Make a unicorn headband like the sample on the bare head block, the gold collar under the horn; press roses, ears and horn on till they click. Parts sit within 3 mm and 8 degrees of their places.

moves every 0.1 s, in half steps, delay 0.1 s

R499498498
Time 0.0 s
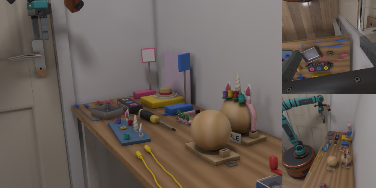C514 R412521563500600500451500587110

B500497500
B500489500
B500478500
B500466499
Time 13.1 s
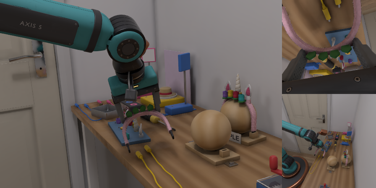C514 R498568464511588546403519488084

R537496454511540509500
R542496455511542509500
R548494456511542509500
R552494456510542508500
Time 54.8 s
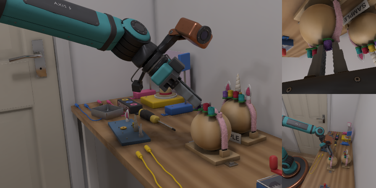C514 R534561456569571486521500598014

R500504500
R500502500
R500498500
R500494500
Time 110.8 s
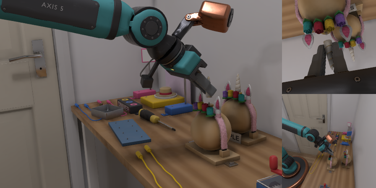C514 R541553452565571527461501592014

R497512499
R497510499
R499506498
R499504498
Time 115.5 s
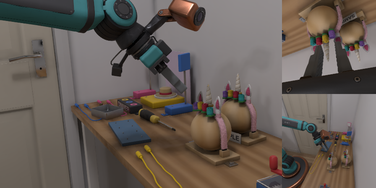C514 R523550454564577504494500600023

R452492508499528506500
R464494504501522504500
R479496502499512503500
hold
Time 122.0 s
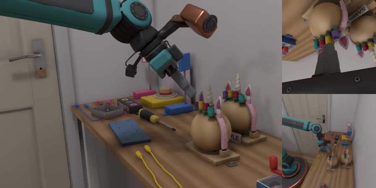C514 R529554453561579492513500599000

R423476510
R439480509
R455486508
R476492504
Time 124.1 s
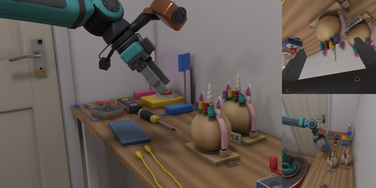C514 R514549455561579492513500599090

hold
hold
hold
hold
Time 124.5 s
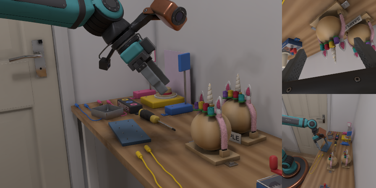C514 R514549455561579492513500599090

done
